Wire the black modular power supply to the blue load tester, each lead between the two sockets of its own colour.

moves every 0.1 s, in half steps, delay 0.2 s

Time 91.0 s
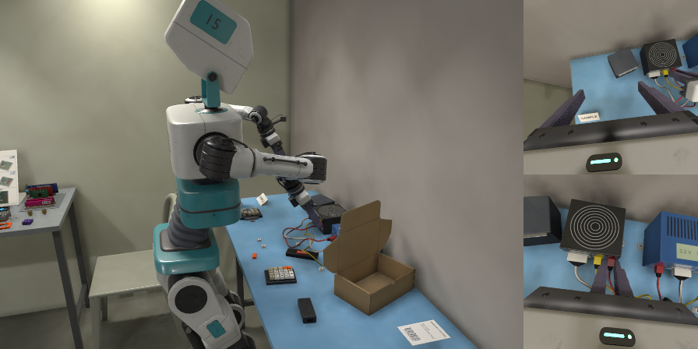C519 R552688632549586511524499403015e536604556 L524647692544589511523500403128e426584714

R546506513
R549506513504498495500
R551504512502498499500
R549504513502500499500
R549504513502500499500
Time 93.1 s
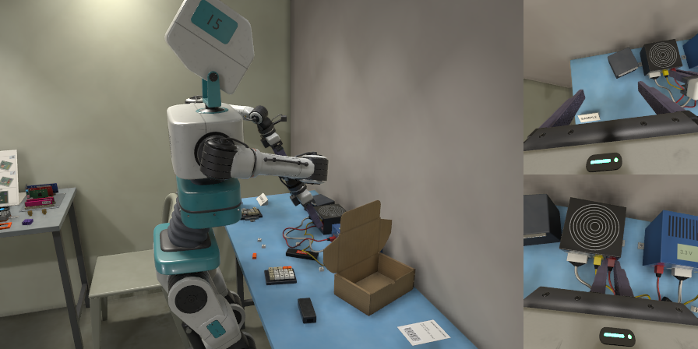C519 R552688632545589510524499403015e536604555 L525647692544589511523500403128e426584714

R500500500500500500510
R500500500500500500508
hold
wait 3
R498496501
R496482500502500499500
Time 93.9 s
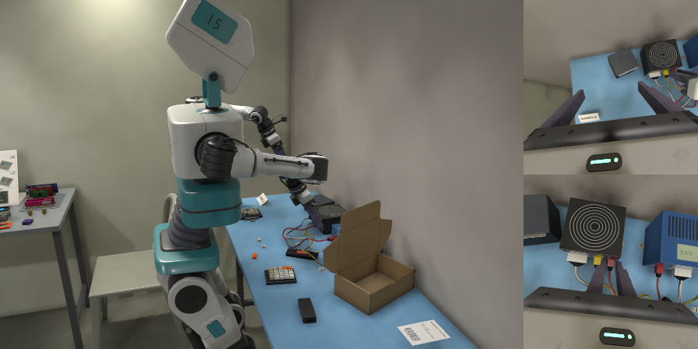C519 R552688632545589510524499403023e536604555 L525647692544589511523500403128e426584714

R492466498
R490450495
R487438492500500500540
R487424484500500500540
R486416478500500500540
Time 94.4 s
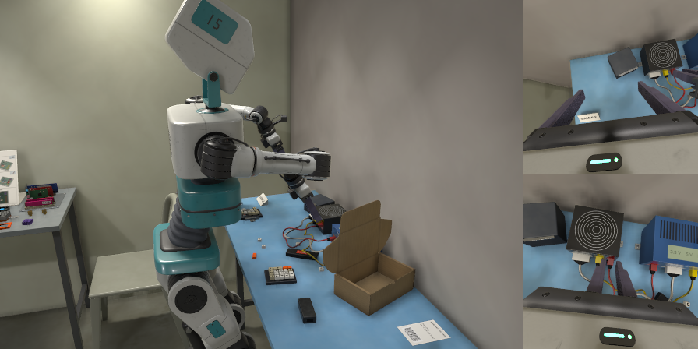C519 R550677631546588511524499403023e538599554 L525648692544589511523500403128e426584714

R484414472500500500540
R482424469498500501540
R486448471498500501540
R489472479497500499540
R495490489499500498540
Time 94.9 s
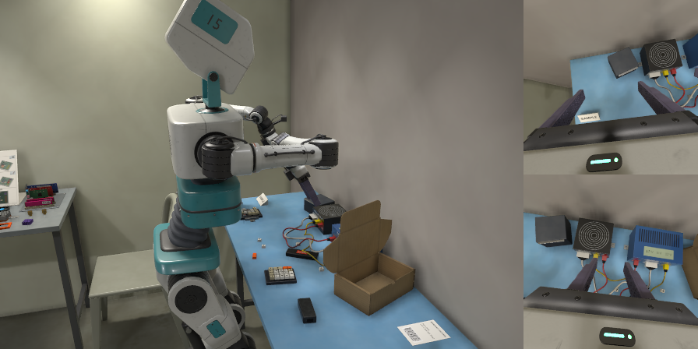C519 R545657624545588511525500403080e543588547 L525647692544589511523500403128e426584714

R498498497500500500526
hold
hold
hold
hold
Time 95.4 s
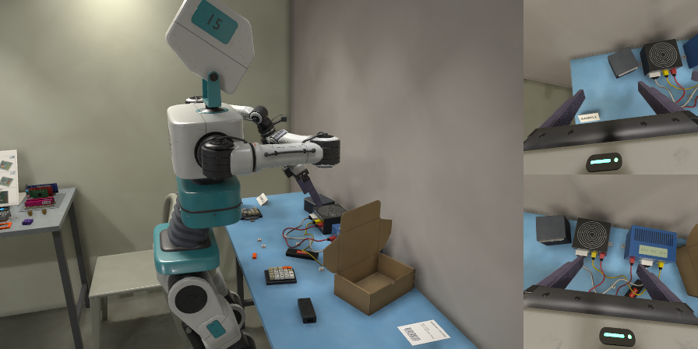C519 R545656622546588511525499403128e543587546 L525647692544589511523500403128e426584714

hold
hold
hold
hold
hold
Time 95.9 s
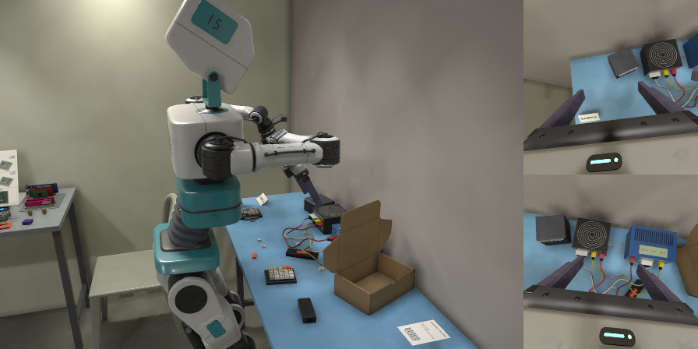C519 R545656622546588511525499403128e543587546 L525648692544589511523500403128e426584714

done
